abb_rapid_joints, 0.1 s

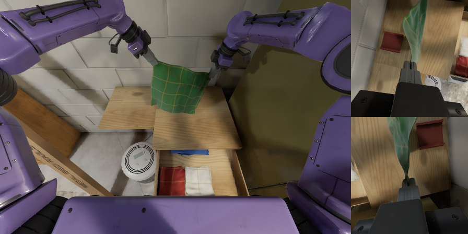R joints 141 8 15 70 15 -73 -63, 632 -180 1180, 17 21 -96, 99 0 17, 2. L joints 134 24 50 69 -7 -78 -40, 622 93 1253, 20 -46 -87, -98 -6 -19, 2. Torso joints 824. Base. Head 0 54. Camera 123 0 1530, 58 0 -81, 0 -100 0
T_ROB_R: MoveAbsJ [141.4,8.4,15.0,70.1,15.3,-73.3,-63.5], vmax, fine, tool0;
T_ROB_R: g_MoveTo 1.8;
T_ROB_L: MoveAbsJ [133.6,23.7,50.5,68.8,-6.7,-77.8,-40.3], vmax, fine, tool0;
T_ROB_L: g_MoveTo 1.7;
Set_torso [823.9];
Set_base [0.0,0.0,0.0];
Set_head [-0.1,54.4];

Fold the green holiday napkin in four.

T_ROB_R: MoveAbsJ [144.0,1.7,11.3,70.8,11.3,-73.2,-59.0], vmax, fine, tool0;
T_ROB_R: g_MoveTo 0.0;
T_ROB_L: MoveAbsJ [128.7,28.5,53.6,71.9,-9.4,-71.6,-48.1], vmax, fine, tool0;
T_ROB_L: g_MoveTo 0.2;
Set_base [0.0,-0.3,0.0];
Set_head [-0.1,54.2];
